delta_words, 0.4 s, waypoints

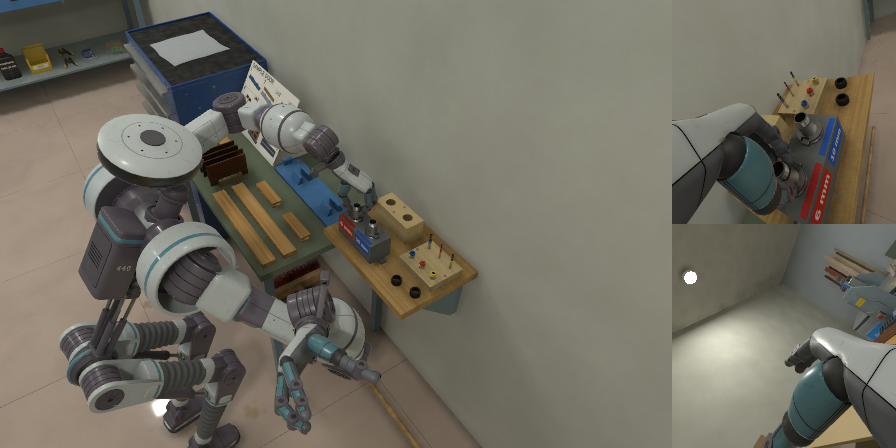R -6 767 406, 64 -16 -75, -77 -23 -60, 119, tips 21 -14 152, 30 130 154, 6 130 154. L 52 1105 1223, -1 100 0, -98 -1 21, 21, tips 21 -37 153, 34 -78 155, 9 -78 154. Camera 1217, -1 69 72, 100 1 0

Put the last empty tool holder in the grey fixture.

R right 0t500500500i500500500m500500500 L right 0 tipaway 0 open 2t500501500i500499500m500499500
